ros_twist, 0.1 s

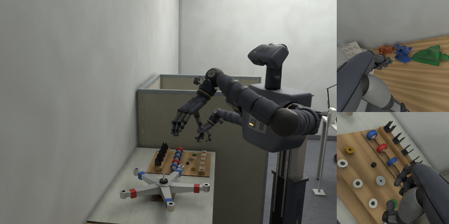R -6 -674 884, 0 0 -100, 98 -21 1, 19, tips 17 23 106, 17 71 108, 6 43 74, -10 40 66, -22 39 60. L 546 96 1280, 0 0 -100, -100 0 0, 96, tips 15 12 123, 21 -106 124, 4 -106 125, -13 -107 122, -28 -104 102. Base. Camera 1134 1150 1672, -42 -87 -26, -90 43 0

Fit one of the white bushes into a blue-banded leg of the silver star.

right_twist: {linear: {x: -0.008, y: -0.002, z: -0.173}, angular: {x: 0.00, y: 0.00, z: 0.00}}
right_gripper: {position: 0.019}
right_thumb: {thumb_x: 0.000, thumb_y: 0.000, thumb_z: 0.000}
right_index: {index_x: 0.000, index_y: 0.000, index_z: 0.000}
right_middle: {middle_x: 0.000, middle_y: 0.000, middle_z: 0.000}
right_ring: {ring_x: 0.000, ring_y: 0.000, ring_z: 0.000}
right_little: {little_x: 0.000, little_y: 0.000, little_z: 0.000}
left_twist: {linear: {x: 0.000, y: 0.000, z: 0.000}, angular: {x: 0.00, y: 0.00, z: 0.00}}
left_gripper: {position: 0.096}
left_thumb: {thumb_x: 0.000, thumb_y: 0.000, thumb_z: 0.000}
left_index: {index_x: 0.000, index_y: 0.000, index_z: 0.000}
left_middle: {middle_x: 0.000, middle_y: 0.000, middle_z: 0.000}
left_ring: {ring_x: 0.000, ring_y: 0.000, ring_z: 0.000}
left_little: {little_x: 0.000, little_y: 0.000, little_z: 0.000}
cmd_vel: {linear: {x: 0.000, y: 0.000}, angular: {z: 0.00}}
